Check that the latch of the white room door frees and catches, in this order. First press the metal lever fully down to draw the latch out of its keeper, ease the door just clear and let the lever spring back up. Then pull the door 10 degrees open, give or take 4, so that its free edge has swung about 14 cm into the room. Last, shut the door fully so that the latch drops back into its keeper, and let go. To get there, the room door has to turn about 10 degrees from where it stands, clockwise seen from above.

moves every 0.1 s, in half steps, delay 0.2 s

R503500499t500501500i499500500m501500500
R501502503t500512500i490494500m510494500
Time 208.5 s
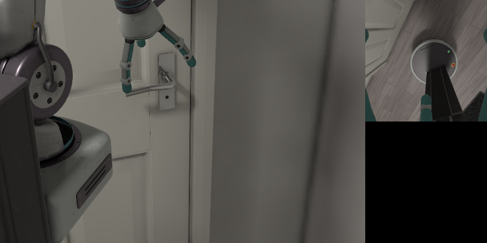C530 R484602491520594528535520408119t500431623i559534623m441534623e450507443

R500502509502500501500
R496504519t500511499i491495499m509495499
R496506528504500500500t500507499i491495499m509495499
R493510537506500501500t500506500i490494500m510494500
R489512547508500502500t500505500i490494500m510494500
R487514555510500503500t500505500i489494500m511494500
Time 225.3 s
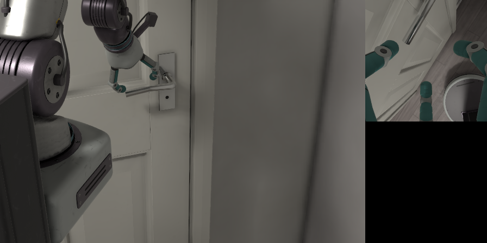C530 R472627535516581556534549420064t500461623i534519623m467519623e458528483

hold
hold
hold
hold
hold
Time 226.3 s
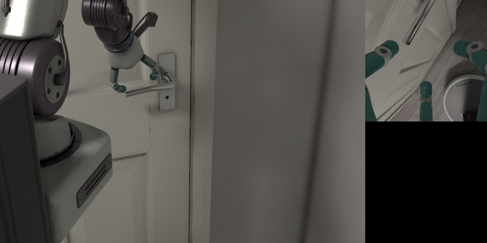C530 R472628535516581556534549419064t500461623i534519623m467519623e458528483

done
